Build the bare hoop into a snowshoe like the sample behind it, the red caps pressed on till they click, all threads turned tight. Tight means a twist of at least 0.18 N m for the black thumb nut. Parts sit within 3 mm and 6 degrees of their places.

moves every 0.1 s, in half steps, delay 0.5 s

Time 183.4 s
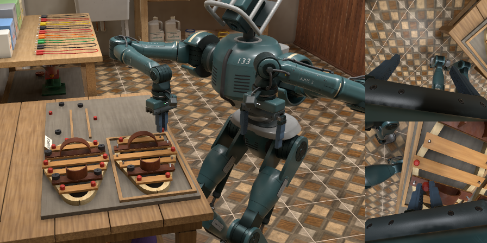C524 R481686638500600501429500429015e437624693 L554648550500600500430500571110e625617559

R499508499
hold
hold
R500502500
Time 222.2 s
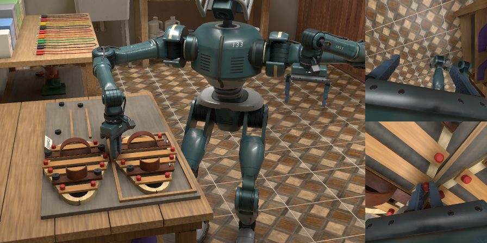C524 R437701628500600500456500410015e419633699 L602648621500600500404500526110e658617664

R500522500
R500520500501500499500
R500516500
R500506500
R500498500
R500496500
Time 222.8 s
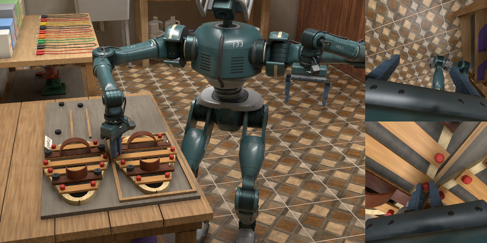C524 R437702628500600499456499410015e419633699 L602648622500600500404500526110e658617664

hold
hold
hold
R500496500500500500510
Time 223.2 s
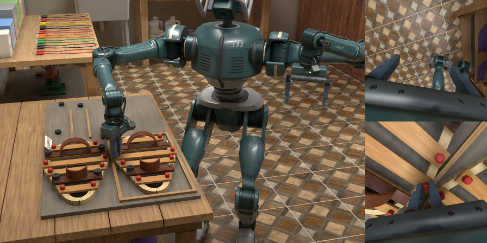C524 R437702628500600500457500410015e419633698 L602648621500600500404500526110e658618664

R500496500500500500509
R500498500
hold
R500500500
R500484500
R497466503
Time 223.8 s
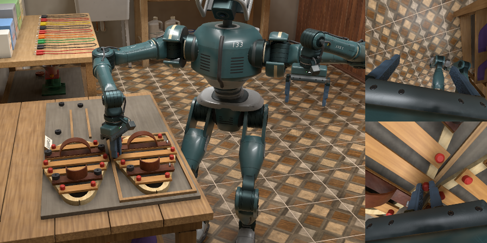C524 R437701628500600500456500410021e419633699 L602648621500600500404500526110e658617664

R487446512
R470436524500500500518
R445444546
R421458568
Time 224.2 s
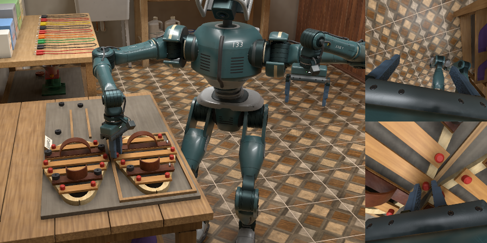C524 R437701628500600500456500410024e419633699 L602648621500600500404500526110e658617664

R409478576
R406492578
R406500578
R406502581501500501500
